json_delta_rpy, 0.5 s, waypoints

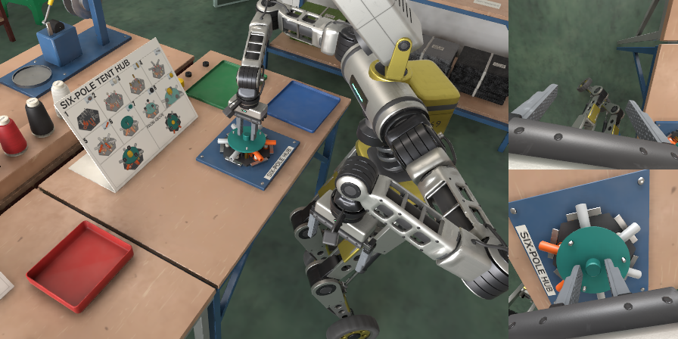R 359 -185 77, 0 0 -100, 79 -62 0, 37. L 271 377 240, 0 0 -100, 60 -80 0, 110. Base. Camera 558 859 997, -15 -68 -71, -98 18 4

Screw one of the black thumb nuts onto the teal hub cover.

{"right": {"position": {"x": -15.0, "y": -75.7, "z": 31.9}, "rotation": {"roll": 0.0, "pitch": -0.2, "yaw": 21.6}, "grip": 0.36}, "left": {"position": {"x": -0.3, "y": 0.2, "z": 0.1}}}
